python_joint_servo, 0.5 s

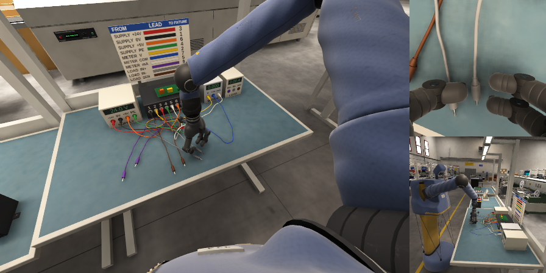R joints 113 25 -127 122 -59 7 -126, 605 -111 27, -5 -4 -100, 61 -80 0, 22, tips 0 -23 158, 15 22 160, -15 22 160. Torso joints 675. Base. Head -15 48. Camera 133 -26 639, 64 -17 -75, -26 -97 0
arm.servo_j([1.981, 0.444, -2.223, 2.134, -1.031, 0.126, -2.206])
arm.gripper.move(0.022)
arm.move_thumb(0.000, -0.023, 0.158)
arm.move_index(0.015, 0.022, 0.160)
arm.move_middle(-0.015, 0.022, 0.160)
torso.move(0.675)
base.move(0.000, 0.000, 0.000)
head.move(-0.260, 0.837)

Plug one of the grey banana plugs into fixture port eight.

arm.servo_j([1.971, 0.435, -2.234, 2.136, -1.022, 0.107, -2.293])
arm.move_thumb(0.000, -0.024, 0.159)
arm.move_middle(-0.015, 0.021, 0.160)
